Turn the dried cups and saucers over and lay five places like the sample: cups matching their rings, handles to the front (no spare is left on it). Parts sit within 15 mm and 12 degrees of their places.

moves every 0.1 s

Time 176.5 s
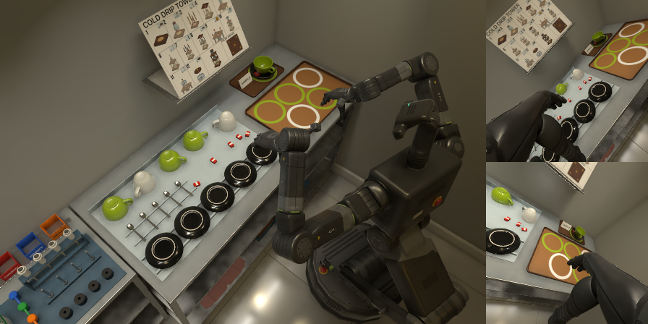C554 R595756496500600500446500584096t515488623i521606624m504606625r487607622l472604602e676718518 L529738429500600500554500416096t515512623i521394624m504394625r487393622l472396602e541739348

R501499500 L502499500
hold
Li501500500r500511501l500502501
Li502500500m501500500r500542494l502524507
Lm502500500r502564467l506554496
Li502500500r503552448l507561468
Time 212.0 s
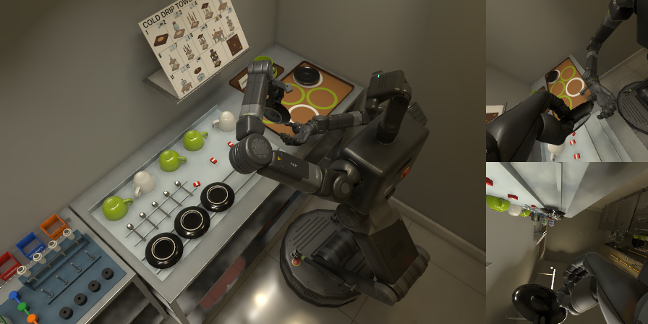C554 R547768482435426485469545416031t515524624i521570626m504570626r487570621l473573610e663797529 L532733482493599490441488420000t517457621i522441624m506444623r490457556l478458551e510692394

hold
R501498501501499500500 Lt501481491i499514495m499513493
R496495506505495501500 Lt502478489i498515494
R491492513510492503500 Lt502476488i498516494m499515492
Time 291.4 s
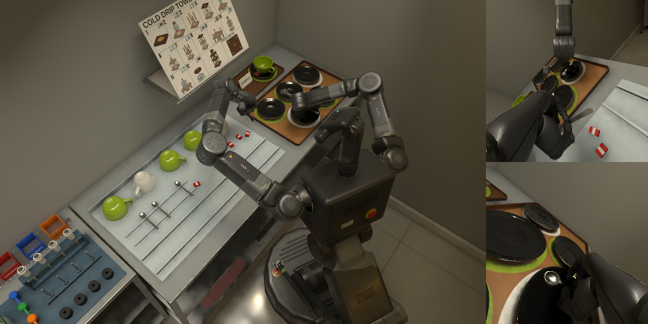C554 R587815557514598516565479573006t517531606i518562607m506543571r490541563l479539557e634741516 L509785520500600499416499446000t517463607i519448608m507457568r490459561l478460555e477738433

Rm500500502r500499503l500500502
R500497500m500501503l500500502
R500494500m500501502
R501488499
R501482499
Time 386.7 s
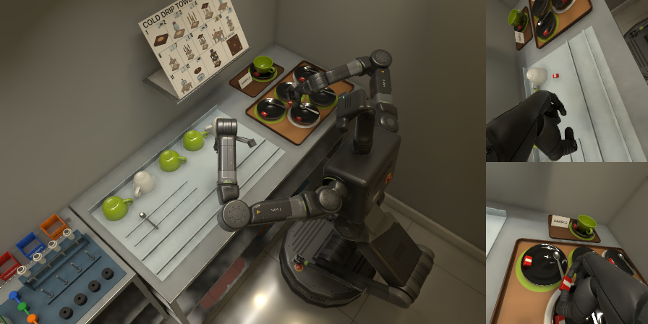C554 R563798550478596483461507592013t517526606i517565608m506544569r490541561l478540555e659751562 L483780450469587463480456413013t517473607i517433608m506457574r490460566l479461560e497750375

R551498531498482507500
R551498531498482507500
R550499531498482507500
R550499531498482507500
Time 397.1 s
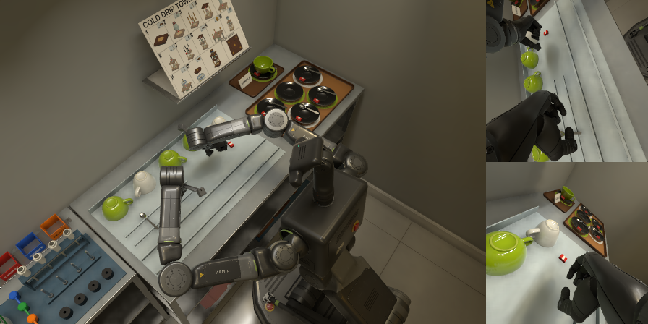C554 R472799475500600500563500578008t517531606i518564608m506543574r490540566l479539560e533746468 L440781398469587463480456413013t517473607i517433608m506457574r490460566l479461560e454751323

B500567499
B500566499
B500565500
B500565500
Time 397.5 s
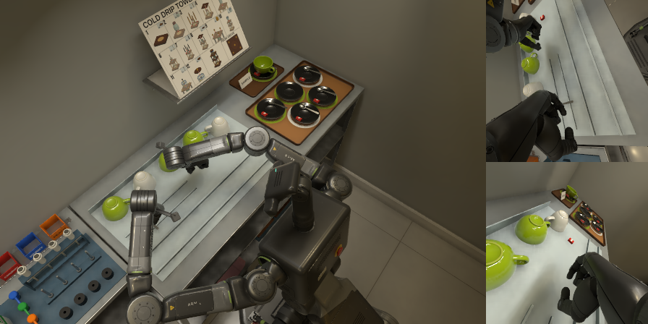C554 R453799453500600500563500577008t517531606i518564608m506543574r490540566l479539560e515746446 L422780376468587463479456413013t517473607i517433608m506457574r490460566l479461560e436751301

B500563500
B500561500
B500558500
B500555500
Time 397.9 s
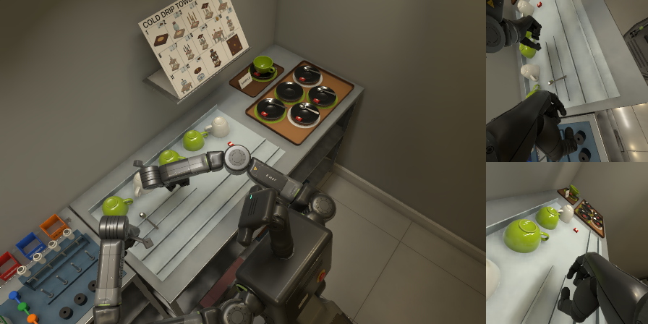C554 R436799432500600500563500577008t517531606i518564608m506543574r490540566l479539560e498746425 L405780355468587463479456413013t517473607i517433608m506457574r490460566l479461560e419751280

B500552500
B500549500
B500544499
B500539500
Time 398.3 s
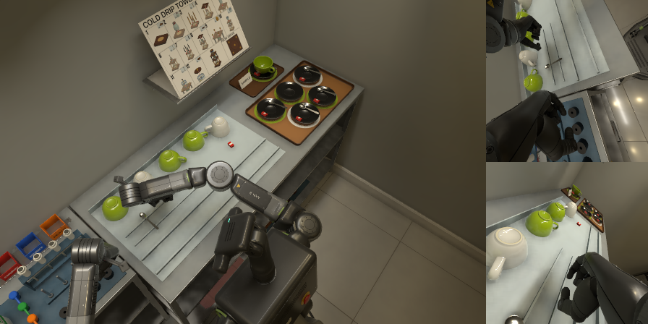C554 R423799415500600500563500577008t517531606i518564608m506543574r490540566l479539560e484746409 L391780338468587463479456413013t517473607i517433608m506457574r490460566l479461560e405751264

B500534500
B500530500
B500524499
B500518500
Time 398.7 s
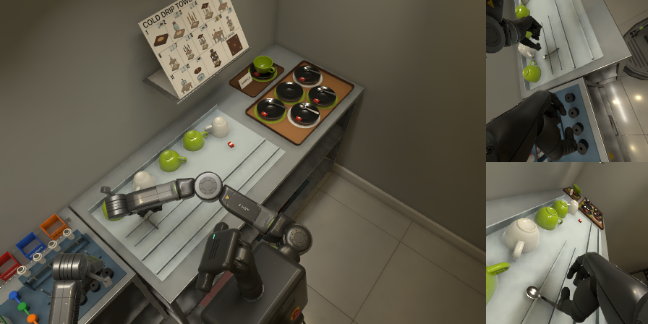C554 R415799405500600500563500577008t517531606i518564608m506543574r490540566l479539560e476746399 L383780328468587463479456413013t517473607i517433608m506457574r490460566l479461560e397751254

B500512500
B500506500
hold
hold
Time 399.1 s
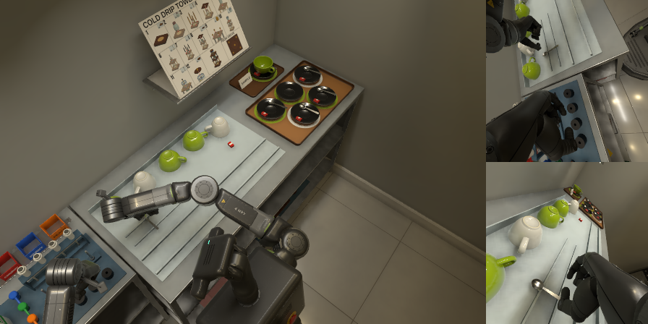C554 R413799403500600500563500577008t517531606i518564608m506543574r490540566l479539560e474746396 L381780326468587463479456413013t517473607i517433608m506457574r490460566l479461560e394751252

hold
hold
hold
hold
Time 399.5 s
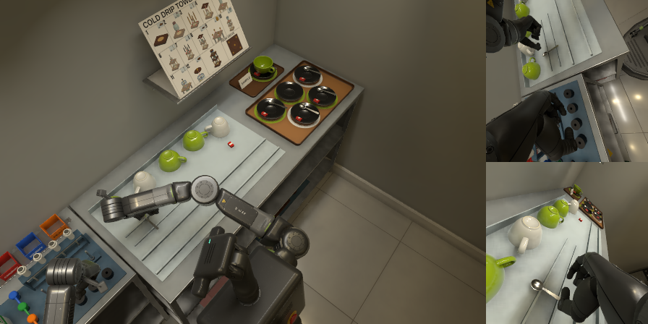C554 R413799403500600500563500577008t517531606i518564608m506543574r490540566l479539560e474746396 L381780326468587463479456413013t517473607i517433608m506457574r490460566l479461560e395751251

hold
hold
hold
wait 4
R499513500e495515499
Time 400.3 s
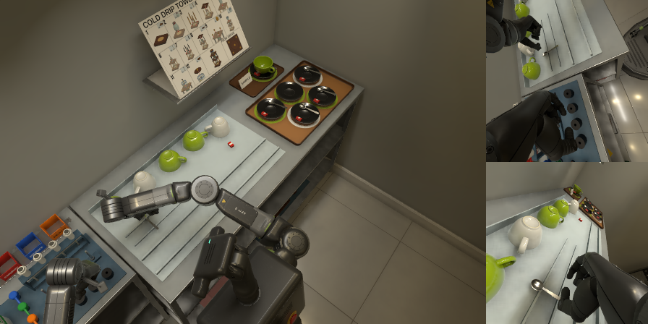C554 R413799403500600500563500577008t517531606i518564608m506543574r490540566l479539560e474746396 L381780326468587463479456413013t517473607i517433608m506457574r490460566l479461560e395751251

R497528500500501500500e492524497
R496535499e491527495
R496530500500501500500e493524494
R498522499500501501500e495519496
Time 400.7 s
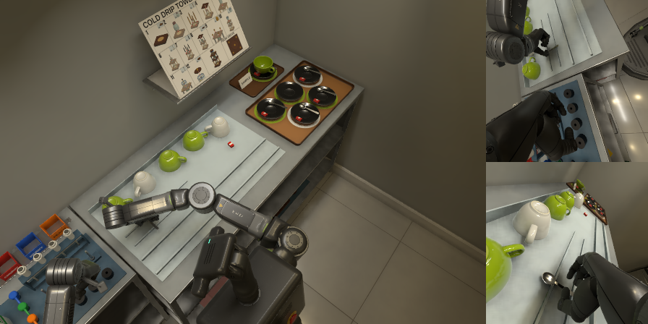C554 R410813403501600500565500576008t517531606i518564608m506543574r490540566l479539560e471756395 L381780326468587463479456413013t517473607i517433608m506457574r490460566l479461560e395751251

R500515500t500502500i500497500e497515498
R501509500t500505500i500495500
R502507500
R501503500i500495500
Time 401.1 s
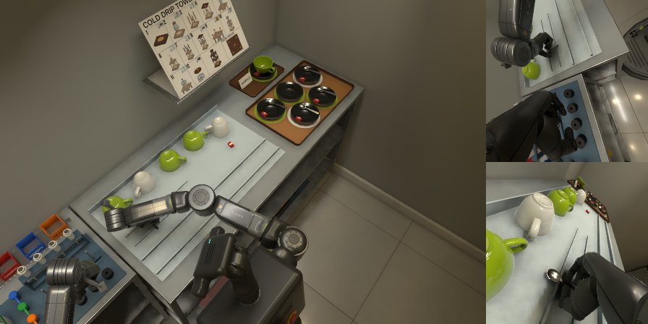C554 R410817403500600500565500576001t517535606i518559608m506543574r490540566l479539560e471760395 L381780326468587463479456413013t517473607i517433608m506457574r490460566l479461560e395751251

R501501500i500495500
Rt500501500i501495500
R502499500t500502500i501495500
Rt500503500i500495499
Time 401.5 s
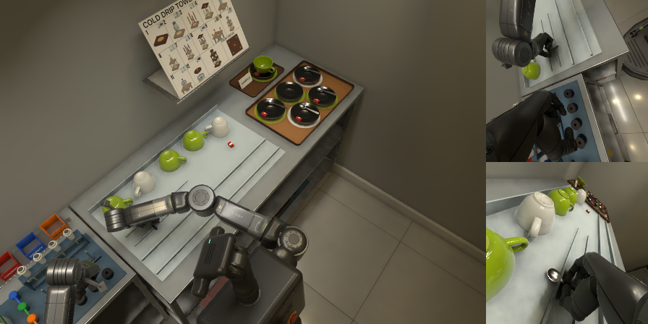C554 R410818403500600500565500576000t517536606i519554608m506543574r490540566l479539560e471760394 L381780326468587463479456413013t517473607i517433608m506457574r490460566l479461560e395751251

Rt500499499i500499499
Rt500501498i500499498m500500498r500500498l500500498
R502498500m500500497r500500497
R502492500i500498499m500500497l500500497
